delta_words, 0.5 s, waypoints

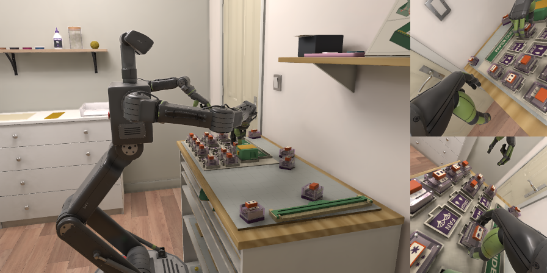R 151 431 1524, 0 100 0, -24 0 97, 60, tips 14 10 125, 24 84 126, 7 85 125, -10 43 56, -22 42 51. L -24 339 1848, 0 100 0, -99 0 11, 69, tips 15 -5 125, 24 -88 125, 6 -89 126, -10 -41 66, -21 -39 59. Base. Camera 1339, 0 24 97, 100 1 0

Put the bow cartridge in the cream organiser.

R up 66 near 33 cw 9 open 7t500496500i500503500m500503500r500498509l500498507 L right 79 near 5 ccw 9 open 1t500500500i500500500m500500500r500500499l500500499 B500500500
